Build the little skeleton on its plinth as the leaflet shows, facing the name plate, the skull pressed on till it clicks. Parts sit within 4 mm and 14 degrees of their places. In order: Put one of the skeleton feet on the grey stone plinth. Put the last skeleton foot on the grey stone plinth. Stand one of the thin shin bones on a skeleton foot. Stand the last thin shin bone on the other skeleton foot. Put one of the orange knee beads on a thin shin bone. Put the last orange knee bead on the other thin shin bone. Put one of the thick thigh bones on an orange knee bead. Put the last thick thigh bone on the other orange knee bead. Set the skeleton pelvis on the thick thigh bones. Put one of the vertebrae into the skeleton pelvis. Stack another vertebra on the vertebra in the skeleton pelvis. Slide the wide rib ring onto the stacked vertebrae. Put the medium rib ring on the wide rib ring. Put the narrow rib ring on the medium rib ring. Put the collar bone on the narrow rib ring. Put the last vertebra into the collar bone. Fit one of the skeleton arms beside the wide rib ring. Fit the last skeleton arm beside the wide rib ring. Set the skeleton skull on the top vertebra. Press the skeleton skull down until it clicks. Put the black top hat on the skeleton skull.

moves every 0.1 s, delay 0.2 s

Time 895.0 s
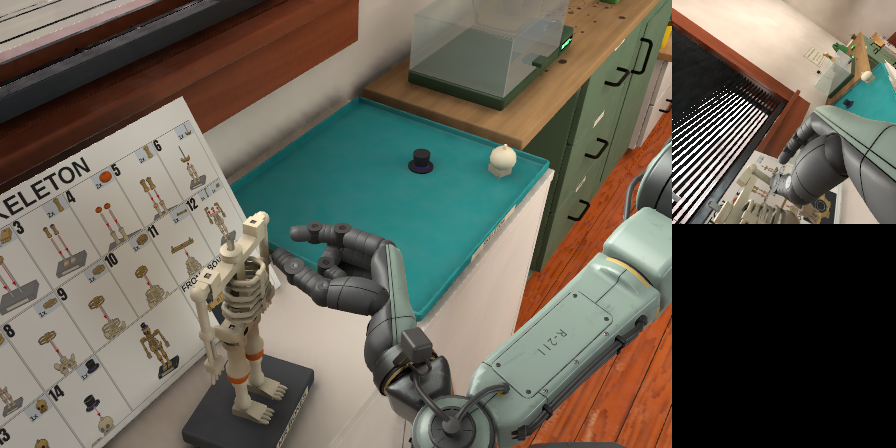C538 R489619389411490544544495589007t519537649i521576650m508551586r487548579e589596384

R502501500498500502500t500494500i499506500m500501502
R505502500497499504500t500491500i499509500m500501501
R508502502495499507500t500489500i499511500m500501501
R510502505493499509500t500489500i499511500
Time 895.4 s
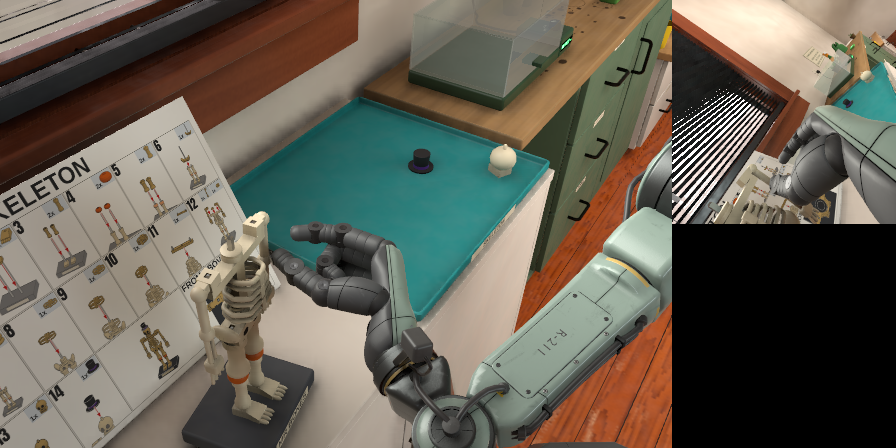C538 R489619389411489544544497590013t519534649i520579650m508552589r487548579e589596384

R512503507492499512500t500489500i499511500r500500501
R513504509490500514500i500507500
R513505511490501514500
R512504511490502514500
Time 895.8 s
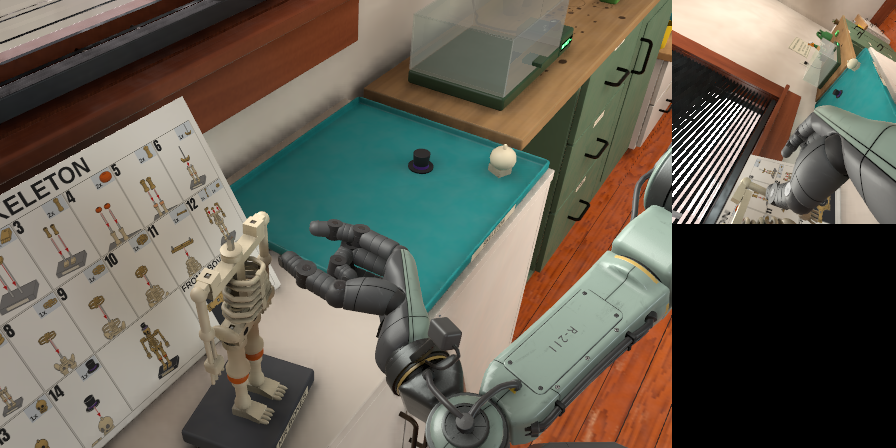C538 R494620392413480544542514590033t519520649i519592650m508552589r487548580e593597387

R511504512490502515500
R510504512490502515500
R510504512490503514500
R510503512490503514500
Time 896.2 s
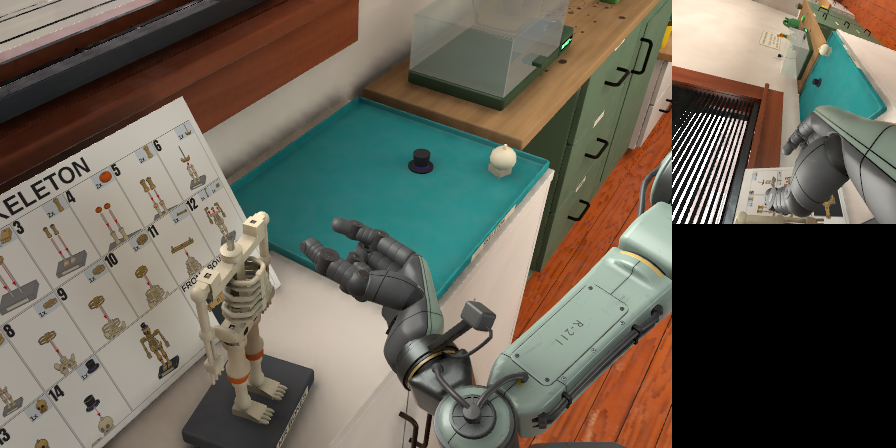C538 R500621397420468550538537585036t519518649i520594650m508552589r487548580e595598388

R510503512491503515500
R509504511491504515500
R509504511491504515500
R508503511491504515500
